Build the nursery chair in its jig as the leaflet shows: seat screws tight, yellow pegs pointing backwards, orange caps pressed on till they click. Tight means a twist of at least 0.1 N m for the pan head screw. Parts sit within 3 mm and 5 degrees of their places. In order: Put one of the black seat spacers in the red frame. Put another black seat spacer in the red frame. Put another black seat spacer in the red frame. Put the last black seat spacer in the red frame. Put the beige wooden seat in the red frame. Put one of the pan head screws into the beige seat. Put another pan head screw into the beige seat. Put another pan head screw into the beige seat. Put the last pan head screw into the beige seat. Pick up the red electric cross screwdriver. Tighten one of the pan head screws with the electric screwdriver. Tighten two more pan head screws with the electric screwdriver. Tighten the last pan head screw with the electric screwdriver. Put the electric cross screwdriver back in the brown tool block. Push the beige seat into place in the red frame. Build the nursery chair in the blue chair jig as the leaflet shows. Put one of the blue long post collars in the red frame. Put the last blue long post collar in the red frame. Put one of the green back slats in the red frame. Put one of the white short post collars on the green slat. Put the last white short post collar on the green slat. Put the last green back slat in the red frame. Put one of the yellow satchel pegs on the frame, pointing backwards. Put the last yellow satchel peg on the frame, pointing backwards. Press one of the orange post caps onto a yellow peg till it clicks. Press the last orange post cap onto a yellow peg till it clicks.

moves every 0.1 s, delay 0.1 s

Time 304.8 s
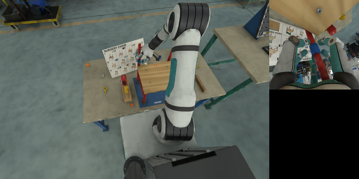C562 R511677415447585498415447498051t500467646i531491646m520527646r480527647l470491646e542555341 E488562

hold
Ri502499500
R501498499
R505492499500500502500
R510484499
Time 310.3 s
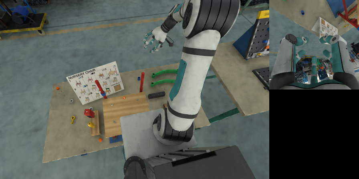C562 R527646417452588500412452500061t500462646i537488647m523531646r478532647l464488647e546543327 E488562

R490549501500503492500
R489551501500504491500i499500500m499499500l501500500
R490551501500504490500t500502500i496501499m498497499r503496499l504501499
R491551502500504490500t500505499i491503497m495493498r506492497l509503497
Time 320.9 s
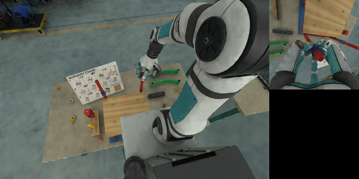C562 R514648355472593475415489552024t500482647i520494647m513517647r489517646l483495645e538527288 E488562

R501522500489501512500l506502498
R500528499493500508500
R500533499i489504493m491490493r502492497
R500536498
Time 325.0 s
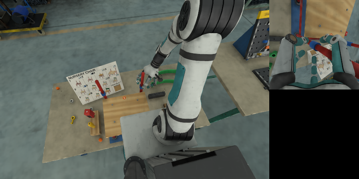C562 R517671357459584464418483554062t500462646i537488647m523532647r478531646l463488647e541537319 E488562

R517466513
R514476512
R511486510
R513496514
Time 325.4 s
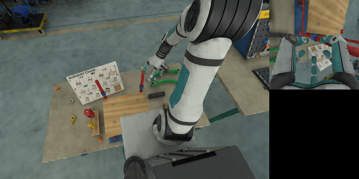C562 R523658363459584464418483554062t500462646i537488647m523532647r478531646l463488647e543534313 E488562

R519504522
R525510530
R529514536
R531516538501501499500
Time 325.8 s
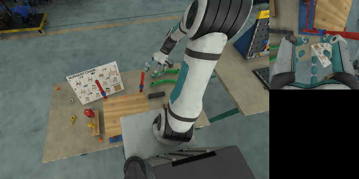C562 R532660374459584464418483554062t500462646i537488647m523532647r478531646l463488647e546538320 E488562

R531518538502504498500t500499500m500500499
R530520536503507496500t500500501i499500500
R529522535505510494500
R527526534506512493500
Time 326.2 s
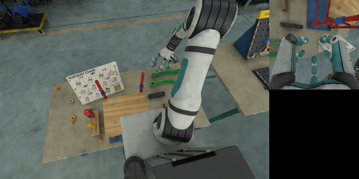C562 R545669391460586469421485559062t500461647i537488647m523532646r478531646l463488647e552548333 E488562

R526529532506513492500m500500501
R524532531505514491500
R523534530505514491500
R522536529505515490500
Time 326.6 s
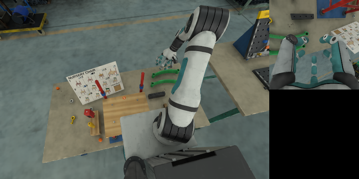C562 R556683406466592482432489573062t500462647i537488647m523532647r478531646l463488647e557557341 E488562

R521537528505516490500m499499500l501500500
R519538527505516489500
R519539526504515489500
R519539526503515489500
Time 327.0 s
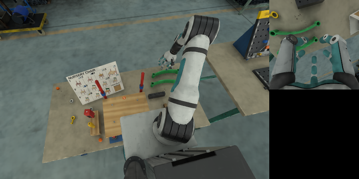C562 R566700418477597494449494586061t500462647i537488647m522531647r478531646l464488646e560568348 E488562

R519540525503515490500
R518540525502514490500
R518540525501513490500
R518540524501511491500
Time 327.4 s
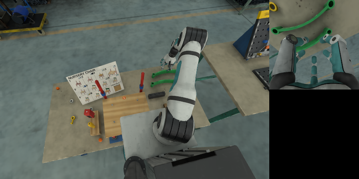C562 R575717430490600499467498594061t500462647i537488647m522531647r478531646l464488646e561584356 E488562

R517538522501509493500
R513531518501507495500
R509522513501504497500
R504512507501502498500
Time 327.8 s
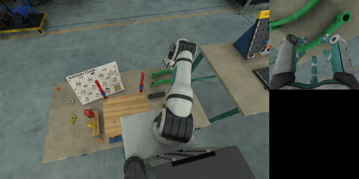C562 R582733438499600499479501598061t500462647i537488647m522531647r478531646l464488646e562605361 E488562

R501504502
hold
R500498499
hold
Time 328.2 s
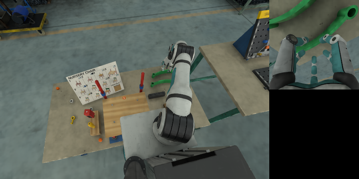C562 R583735440500600500480501598061t500462647i537488647m522531647r478531646l464488646e562610361 E488562

hold
hold
R498499499
hold
hold
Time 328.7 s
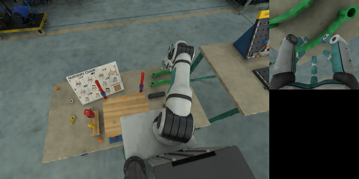C562 R582735440500600500480500598061t500462647i537488647m522531647r478531646l464488646e562610361 E488562

hold
R500505498t500501500i499500500r500499500
R499511498t500502500m499499500r501499500l501501500
R499515498501500500500
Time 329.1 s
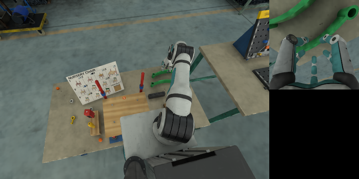C562 R582737439500600500480500598060t500462647i536488647m522531647r478531646l464488646e562611361 E488562

R499516499t500502500i499501500m499498500
R500516498i498501500r501499500l502500500
R500514499t500501500i499501500l501500500
R500511499t500503499i498501499m498497499r501498499l503501499
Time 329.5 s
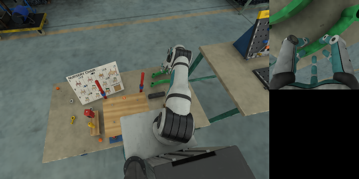C562 R582744439500600500480500598057t500464647i535489646m521529647r479530646l465489646e562617361 E488562

R499509499t500501500i499500500m499499500r501499500l501500500
R499505499
Rt500499500
hold
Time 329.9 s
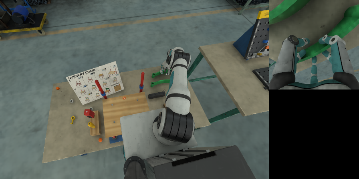C562 R582748439500600500480500598054t500465647i534489646m520528647r479529646l466489646e562622361 E488562

Rt500502500i499500500m499498500r500499500l501501500
Rt500505500i496501500m497496500r502496500l504502500
Rt500505500m497496500
Rt500505500i496502500m497496500r503497500l504501500
Rt500505500i496502500m497495500r503497500l504501500
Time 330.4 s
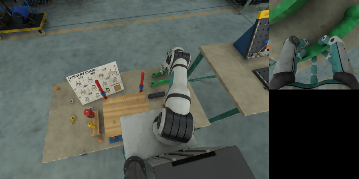C562 R582747439500600500480500598047t500469647i531490646m518525647r481526646l469490646e562622361 E488562

Rt500505500i496502500m497495500r503497500l504501500
Rt500505500i496501500m497495500r502496500l504501500
Rt500505500i495501500m496495500r502496500l504501500
Rt500505500i495501500m496495500r502496500l504501500
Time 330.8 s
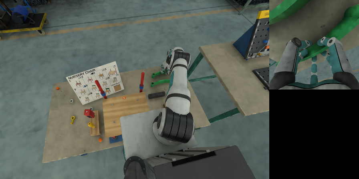C562 R582747439500600500480500598036t500475647i527492646m515520647r484523646l473491646e562622361 E488562

Rt500505500i495501500m499499499r503496500l504501500
Rt500505500i495502500m500500499r503496500l504502500
Rt500505500i495502500r503496500l505502500
Rt500505500i495502500r503496500l505502500
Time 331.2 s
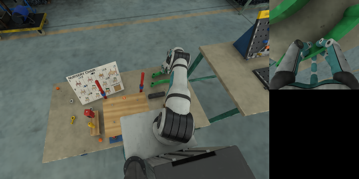C562 R582747439500600500480500598027t500481647i522492647m513518647r486518647l477492647e562622361 E488562

Rt500505500i495502500r500500499l505502500
R500499499t500505500i494503500r500500499l506502500
Rt500505500i494503499l506503499
Rt500505500i493503499l506503499
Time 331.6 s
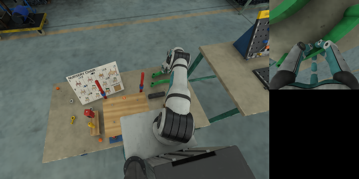C562 R582747439500600500480500598023t500487647i517493648m513518647r487518647l482493647e562622361 E488562

Rt500505500i493503499l506503499
Rt500506500i493503499l506503500
Ri493503499r500499500l506503499
Rt500504499i491504501l507503499
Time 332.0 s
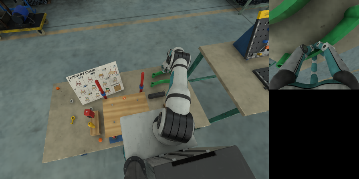C562 R582747439500600500480500598020t500492648i513495648m513519647r487519647l486495648e562622361 E488562

Ri490504500l510503501
Rt500504498l510503500
Rt500508495i486505490m496493496r504493496l511504492
Rt500514492i479507484m491486492r509486492l518506484
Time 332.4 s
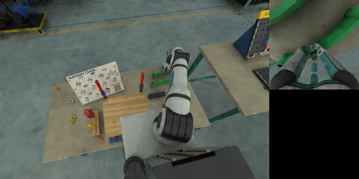C562 R582747439500600500480500598020t500493648i511496652m513520647r487520647l488496652e562622361 E488562

Rt500519488i472509477m487480487r513480487l525508477
Rt500517489i472508478r513480487
R500497499i472508479
R500489499l524507482
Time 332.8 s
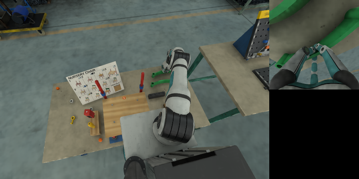C562 R582748439500600500480500598014t500498646i510498649m511519646r488518646l490498648e562622361 E488562

R500482499
R499478499
R497477496
R491472492m490480488
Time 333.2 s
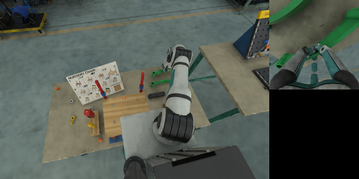C562 R582742439500600501480499598014t500498646i510498649m511519646r488518646l490498648e562615361 E488562

R484468486
R478463482
R475460479
R474458477
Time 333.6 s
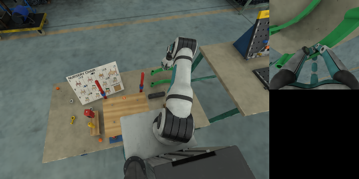C562 R576729434500600501480499598014t500498646i510498649m511519646r489518646l490498648e559597360 E488562

R474458477r511480488
R473457477
R473458477
R473458477
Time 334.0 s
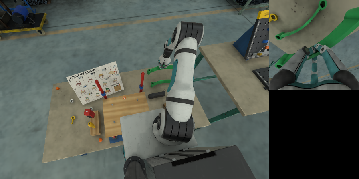C562 R565711425500600501480499598014t500498646i510498649m511519646r489518646l490498648e553575354 E488562

R474458477
R474458477
R474458477
R473458477
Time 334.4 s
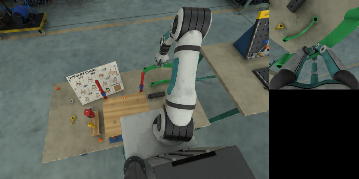C562 R553693415501600501480499598014t500498646i510498649m511519646r489518646l490498648e546558343 E488562

R473458478m491480488
R474458478
R474459477
R474459477
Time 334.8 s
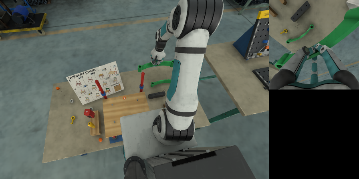C562 R541676406501600501480499598014t500498646i510498649m511519646r489518646l490498648e541544329 E488562

R474458478r510480488
R474458478
R474458477m491479488
R474458478
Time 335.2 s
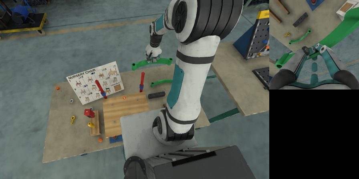C562 R530658396501600501480499598014t500498646i510498649m511519646r489518646l490498648e537535313 E488562

R474458478
R474459477
R473461476m492479488
R470466473
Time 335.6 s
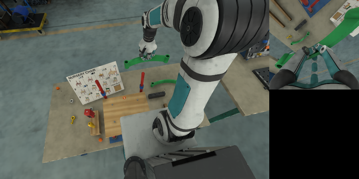C562 R518640386501600501480499598014t500498646i510498649m510518646r489518646l490497648e536529298 E488562

R466471470
R464477468
R463482467
R462487466r509480488
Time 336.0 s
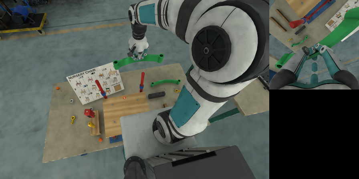C562 R504628374501600501480499598014t500498646i510498649m511518645r489518646l490497648e537527285 E488562

R462489465
R464491466
R467492470
R475495477m493479488
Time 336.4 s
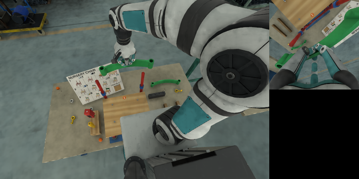C562 R487624359501600501480499598014t500498646i510498649m510518645r489518646l490497648e539526278 E488562

R483497485
R492499493r509479488
R498499498
Rr508479488
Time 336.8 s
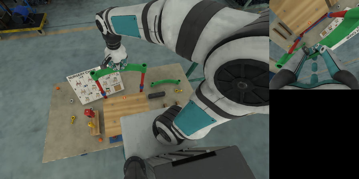C562 R479623352501600501480499598014t500498646i510498649m511518645r489518646l490497648e540526277 E488562

Rl524508481
hold
Rm493478488
R502499500
Rm494478488
hold
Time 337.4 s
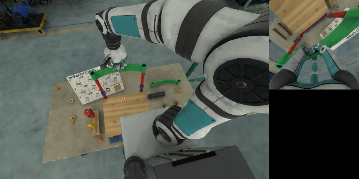C562 R479623352500600501480500598014t500498646i510498649m511518645r489518646l490497648e540526277 E488562

hold
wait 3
R502503499498498501500r507479488
R502506499497498501500
R501507499498499500500
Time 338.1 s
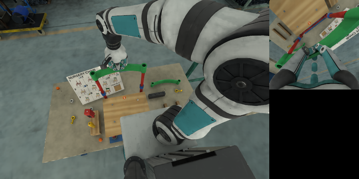C562 R479623352500600499479500598014t500498646i510498649m511518645r489518646l490497648e539526277 E488562

R501506500l524507482
R502506499
R502506499
R502506499m495478489
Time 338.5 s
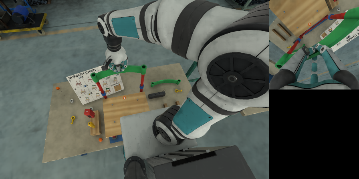C562 R479627351500600498478502597014t500498646i510498649m511518645r489518646l490497648e538526279 E488562

R501506500l524508482
R501507500
R501506500r507479489
R501503499
